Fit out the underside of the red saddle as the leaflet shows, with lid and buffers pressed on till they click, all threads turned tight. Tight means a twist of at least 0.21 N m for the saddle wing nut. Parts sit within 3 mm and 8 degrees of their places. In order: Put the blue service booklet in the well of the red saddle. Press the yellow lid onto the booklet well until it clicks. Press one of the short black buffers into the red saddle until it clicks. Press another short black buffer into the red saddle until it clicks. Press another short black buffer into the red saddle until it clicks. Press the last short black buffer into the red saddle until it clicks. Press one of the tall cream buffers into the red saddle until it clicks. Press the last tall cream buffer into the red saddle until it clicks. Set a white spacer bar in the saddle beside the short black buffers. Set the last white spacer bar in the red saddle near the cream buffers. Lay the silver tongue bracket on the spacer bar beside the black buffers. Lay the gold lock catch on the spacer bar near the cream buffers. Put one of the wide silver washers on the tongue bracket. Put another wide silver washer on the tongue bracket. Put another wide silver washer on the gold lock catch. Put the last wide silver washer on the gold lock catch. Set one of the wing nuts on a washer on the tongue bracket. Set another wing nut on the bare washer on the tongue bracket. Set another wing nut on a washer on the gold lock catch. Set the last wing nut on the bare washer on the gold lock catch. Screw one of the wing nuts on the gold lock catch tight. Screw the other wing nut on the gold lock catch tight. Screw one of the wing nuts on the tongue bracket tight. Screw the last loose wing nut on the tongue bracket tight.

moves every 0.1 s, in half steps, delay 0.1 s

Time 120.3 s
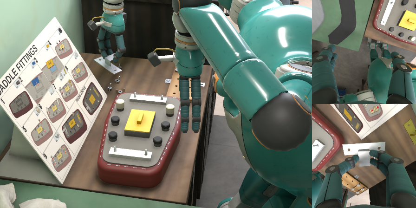C534 R465691604494600498442499582023t500481645i512520646m488520646e514627666 L514653483501600500494500600126t500575645i512426647m488426647e547618421

R524484393498594498500e448474427
R522486391500596500500e446474415
R520488389500600500500e449472403
R522492387500602500500
R521492383500602500500
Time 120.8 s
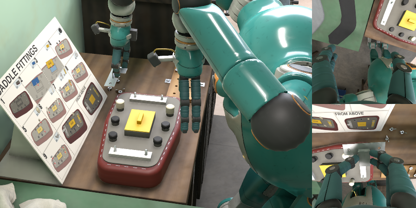C534 R472686576494600503526498597023t500481645i512520646m488520646e500620644 L514653483501600500494500600126t500575645i512426647m488426647e547618421

R523498377500602500500
R522502373498602500500
R520506373498596502500e490486370
R518510373500590500500e500492369
R516516373500580500500
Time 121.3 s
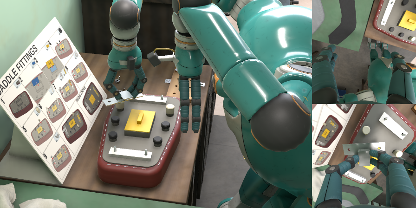C534 R478686542498600508593499537023t500481645i512520646m488520646e492615611 L514653483501600500494500600126t500575645i512426647m488426647e547618421

R514522376500568500500
R510522386500546502500
R507522401498526502500
R504520427498512500500
R503516453
